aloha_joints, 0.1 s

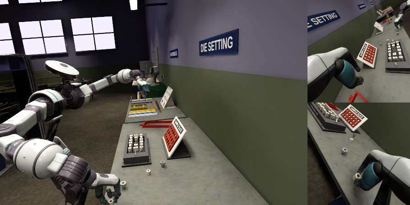R joints 102 77 -85 66 127 -59 -67, 713 -687 903, 4 3 -100, 74 67 5, 6, tips 21 39 153, 24 77 155, 9 55 82. L joints 150 74 -109 113 105 -49 -3, 685 296 1185, 15 -13 -98, -74 64 -20, 9, tips 21 -37 153, 24 -79 154, 9 -54 92. Torso joints 432. Base. Camera 1060 -1370 1497, -17 96 -22, 98 16 -8
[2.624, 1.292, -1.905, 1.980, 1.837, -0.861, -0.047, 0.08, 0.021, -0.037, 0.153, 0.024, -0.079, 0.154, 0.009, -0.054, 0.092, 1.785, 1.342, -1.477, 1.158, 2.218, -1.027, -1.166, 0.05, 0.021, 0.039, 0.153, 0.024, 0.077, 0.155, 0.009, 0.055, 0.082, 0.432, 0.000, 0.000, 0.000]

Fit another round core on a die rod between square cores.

[2.623, 1.292, -1.906, 1.978, 1.837, -0.861, -0.048, 0.08, 0.021, -0.038, 0.153, 0.024, -0.079, 0.154, 0.009, -0.055, 0.093, 1.804, 1.372, -1.457, 1.306, 2.150, -1.010, -1.055, 0.00, 0.023, 0.053, 0.149, 0.025, 0.063, 0.150, 0.009, 0.055, 0.079, 0.432, 0.000, 0.000, 0.000]
